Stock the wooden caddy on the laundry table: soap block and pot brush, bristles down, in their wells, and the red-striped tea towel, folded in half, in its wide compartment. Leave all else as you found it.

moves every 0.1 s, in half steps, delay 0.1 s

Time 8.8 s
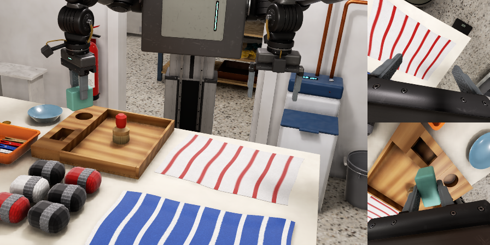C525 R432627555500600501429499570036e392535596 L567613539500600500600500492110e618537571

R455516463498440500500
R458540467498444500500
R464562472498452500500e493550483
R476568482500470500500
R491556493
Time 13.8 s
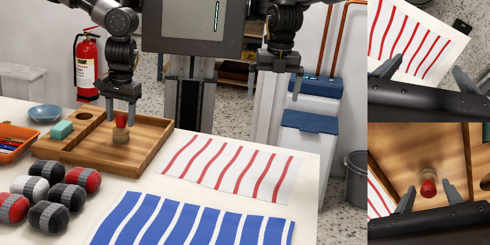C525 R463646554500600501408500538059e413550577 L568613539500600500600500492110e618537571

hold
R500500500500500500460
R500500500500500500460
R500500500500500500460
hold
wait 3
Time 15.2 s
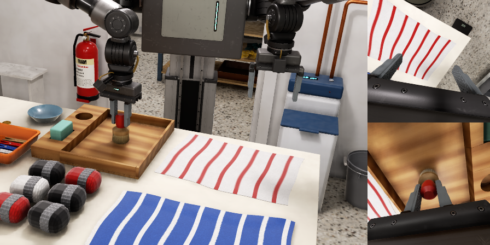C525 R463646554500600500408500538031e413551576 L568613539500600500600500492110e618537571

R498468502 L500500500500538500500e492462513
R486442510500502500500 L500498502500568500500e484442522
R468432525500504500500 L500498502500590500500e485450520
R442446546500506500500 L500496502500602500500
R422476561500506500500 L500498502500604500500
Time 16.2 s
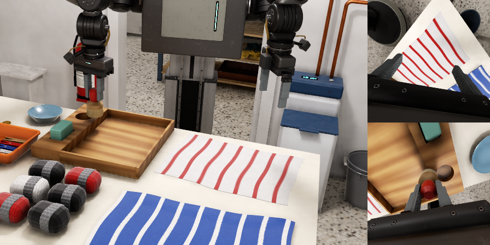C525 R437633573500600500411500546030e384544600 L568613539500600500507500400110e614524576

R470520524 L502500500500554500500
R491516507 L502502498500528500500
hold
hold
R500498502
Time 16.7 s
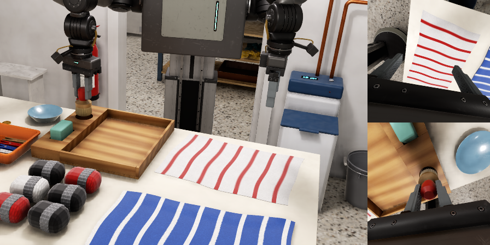C525 R431636578500600500412500548030e380546603 L568614539500600500473501404110e613524576

hold
hold
R500510498 L500500500
R500522498
R500534500
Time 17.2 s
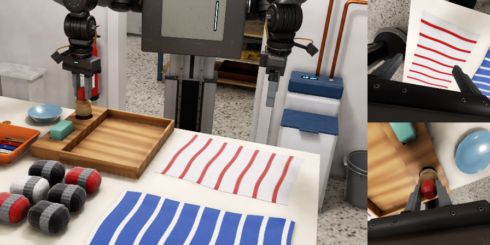C525 R431637578500600500412500548030e380546603 L568613539500600500473500404110e613524576

R500538500
R500536502
R500528500
R500516500
hold
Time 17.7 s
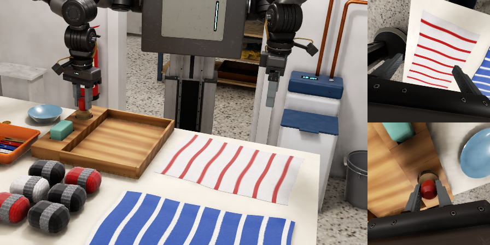C525 R431645578500600500412500548030e380552600 L568613539500600500473500404110e613524576

hold
R500500502500500500521
hold
R500500500
hold
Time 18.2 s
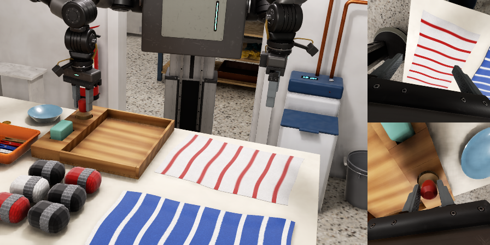C525 R431646578500600500412500548043e380553600 L568613539500600500473500404110e613524576

hold
hold
R500498500
R500484500
R500466500500502500500
R502438500500508500503
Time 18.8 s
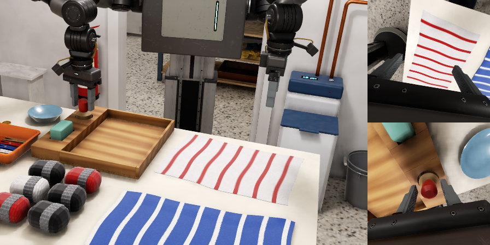C525 R431644578500600500412500548051e380552600 L568613539500600500473500404110e613524576

R502420500500512500500e505436523
R500428500500514500500e507438523
R500450502500512500500
R500476500
hold
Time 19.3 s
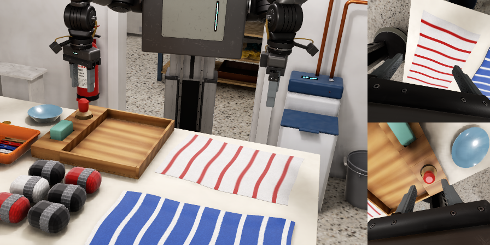C525 R431629578500600500417500556054e380540605 L568613539500600500473500404110e613524576

hold
hold
hold
R502498502 B503500505
B510500519
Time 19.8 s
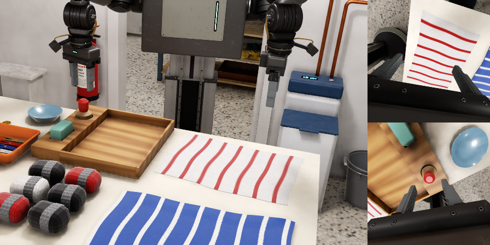C525 R431628578500600500417500556054e380540606 L568613539500600500473500404110e613524576

B519501537
R503502492 L505504495 B525501551
R507502491 B528501556
B526501551
B521501540
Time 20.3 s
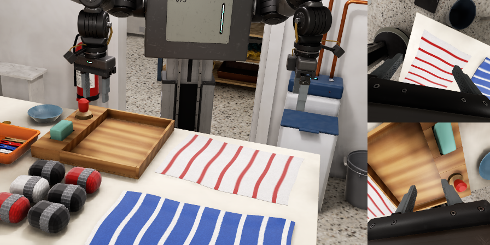C525 R450629551500600500409500541054e395540570 L591614537500600501490501401110e629524582

B510500520
R493498507 L493494505
hold
R495500503500502500500
R500500498
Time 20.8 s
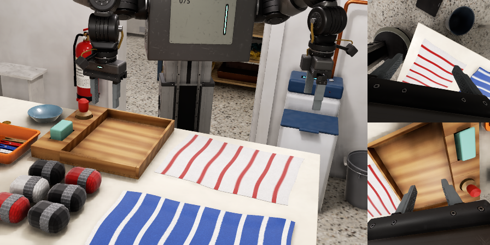C525 R453628548500600500407500538054e398540564 L594613538500600500493500400110e632524583

hold
hold
hold
hold
hold
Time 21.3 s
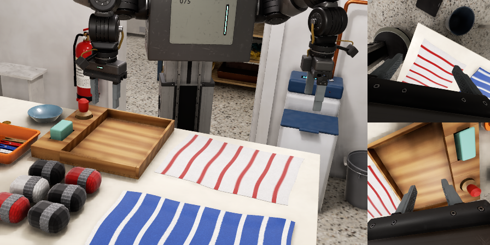C525 R453628547500600500408500539054e398540564 L595613537500600500493500400110e632524583

hold
R515504492 L491510503500512500497
R533508483498500502500 L481518507500528498491
R557514470496500501500 L468528509499544496500
R577520459496500501500 L460536510499554496491
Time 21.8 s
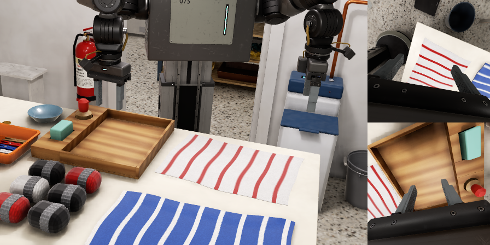C525 R457629545499600500408500539054e401540561 L592615538501600500481500402101e631524582

R588524453496500501500 L458540512499558496500
R595524450494500501500 L455540513497560495494
R592522451493500503500e600506455 L457538514497558495500e465504476
R590522453493500503500e601506461 L455538513497558495495e463506476
R590522453494500501500e600512467 L455538513497558495500e465510476
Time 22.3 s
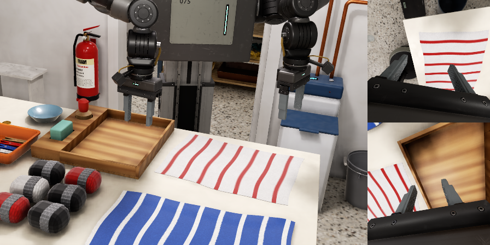C525 R480635533497600496408499539054e424542548 L581625541505600497436501423084e623526576

R592524451494500501503e599518473 L454540511494560497494e467514477
R592524451494498501500 L454538511494560499500
R592524451494498501500 L454538511494558499494
R590522451494500501500 L453538513496558499500
R590522451493500503500 L453538513496558499495
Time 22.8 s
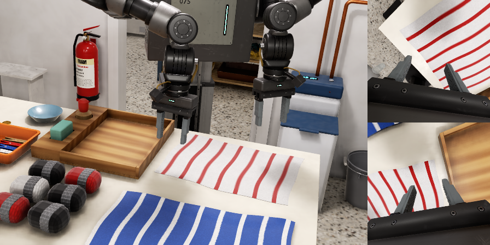C525 R505642520496599491408500538057e455547541 L568636544503599489404500471072e613531569

R590522451491500503500 L453538513494558499500
R590522451 L453538513494558501494e469520481
R590522451494500501500 L453538515494560501500
R586522455494500501500 L453536513494558501497
R569518462494500501500 L460532510496548501500
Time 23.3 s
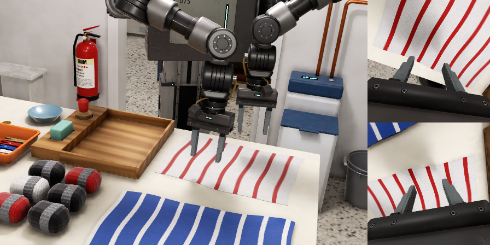C525 R526647509494599487408499538057e476553542 L558645547497599485401500517058e607536565

R547510473494500501500 L471524508498536502500
R523504485 L483514505498522502500
hold
hold
hold
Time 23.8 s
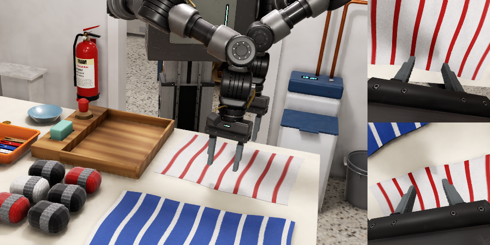C525 R534649505493598484408500538057e490558545 L552649549493598484408500539058e604540562

L500500500
R500506500 L500506500
R498518500500502500500 L500518500
R498536500500504500500 L500536502500502500500
R498550500500504500500 L498550500500506500500e502554484
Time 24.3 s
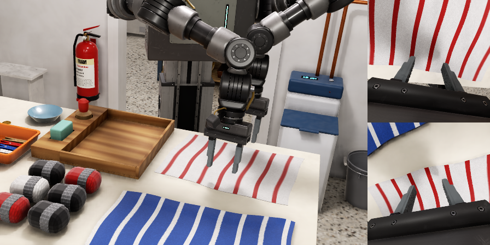C525 R534652505493598484408500539057e490559545 L552652549493598484408500539058e604542562

R498552500500504500500 L498552500e506560485
R500540500 L500538500e510550489
R502522500500500500491 L500522500500500500490e503526494
R500506502500498500500 L500508502500498500500
R498504502500498500490 L500506502500498500490
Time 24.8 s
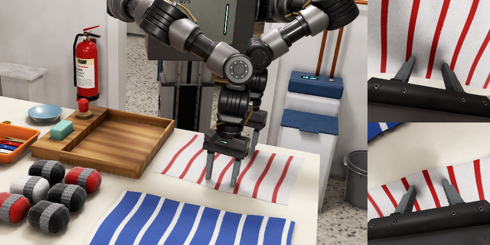C525 R534661505493598484409500541052e491567545 L552661548493598484409500541058e605553559

R498504498500498500490 L500506500500498500500
R500504498500496500490 L500506500502498500500
R500504500500496500490 L500506500500496500490
R500504500500496500490 L500506500500496500490
R500504498500498500490 L500506500500496500490
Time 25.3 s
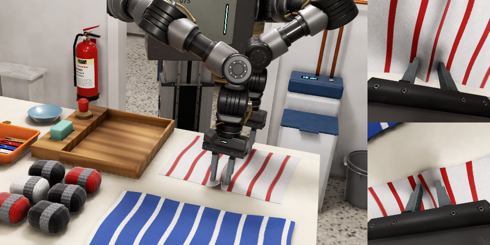C525 R534661505493598484408500538028e491567545 L552661549493598484408500539039e604553559

R500504498500498500490 L500506500502496500490
R500504498500496500490 L502506500502498500490
R500504498502496500491 L502506500500498500490
R500504498502496500495 L502506500500498500490
R500504500500498500500 L500506500500498500490
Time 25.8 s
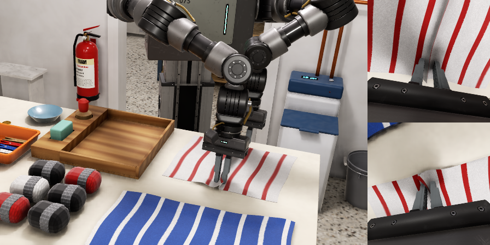C525 R534661505494599484407500536003e491566545 L552661549493598483407500536013e604553559

L500506500502498500494
L500506500500498500495
hold
hold
R500490500 L500492500
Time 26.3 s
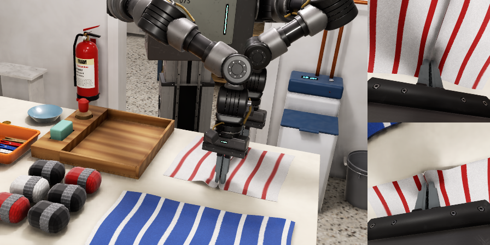C525 R534661505494598483406500535003e490566544 L552661549493598483406500535003e604553559

R500474500 L500474500
R500442498e495452503 L500444500
R498416500500498500500 L496418501
R494400501500494500500 L485402506500496500500
R488398500500488500500 L472398508500488498500
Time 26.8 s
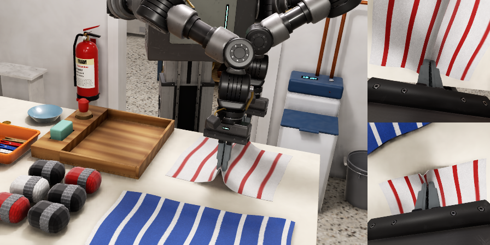C525 R534648504494598483406500534003e489558545 L552648549493598483406500535002e605545561

R482402499500480500500 L450402509502480498500e454418525
R474410498500474500500 L432410510502474500500e434424524
R472424500502470500500 L419424512500468500500
R469436501502466500500 L417436514500466500500
R471448504500466500500 L415448511500466500500
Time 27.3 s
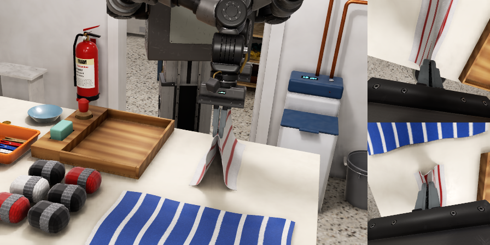C525 R528624505498599483401500511003e478538547 L535624551498598483401500511002e589524568

R471452504500466500500 L416452507500466500500
R473454506500466500500 L412454507500466500500
R471454508500464500500 L412454505500466500500
R470454512500466500500 L414456505500466500500
R472454512500466500500 L417456503500466500500
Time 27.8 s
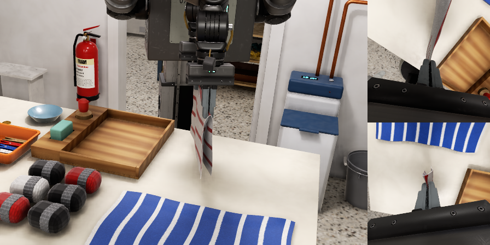C525 R520613506503598483402500481003e466528549 L513613553503598483402500482002e568519572

R478464511502472500500 L433464502500472500500e429488530
R485476508502482500500 L453474501500482500500
R493488503500490500500 L478488501500490500500
L494494499
R502500500 L502500498500500502500
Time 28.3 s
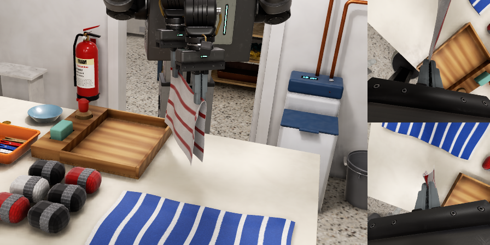C525 R517607508506598483406500467003e461524551 L503607553506598484406500467002e556517577

hold
hold
B500500499
B500500493
B500500481
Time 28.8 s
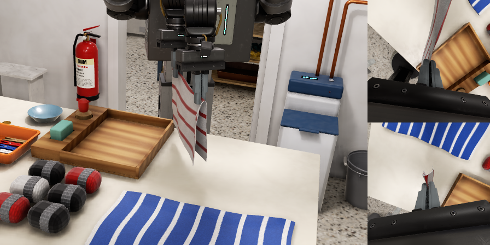C525 R517607508506598484406500467003e461524551 L503607553505599484406500467002e557517577

R498500500 L498500502 B500500467
B500500453
R494500501 L494500501 B500500442
B500500434
R498500502 L498500502 B500500429
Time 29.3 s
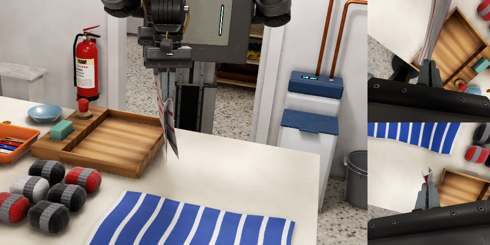C525 R493607509503598483402500482003e447524559 L486607556503599483402500482002e545517572

R500498502 B500500424
B500500423
R500498502500502500500 B500500425
B499500429
B499500438
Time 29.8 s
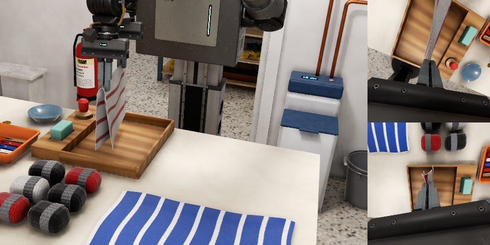C525 R453607522499598483400500510003e422524582 L460607569498599483400500510002e521517568

B500500445
B500500458
R503500496 B500500470
B500500485
R507500497 L505498497
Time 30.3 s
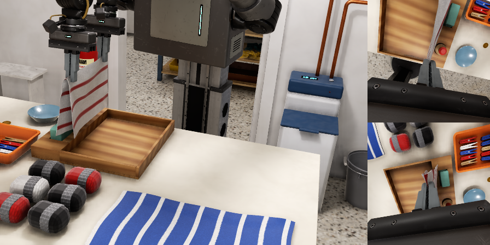C525 R432607534496598483403500526003e410524601 L446607580495599483403500526002e504517569

Re508494499
R504500499
hold
R498500502500498500500
hold
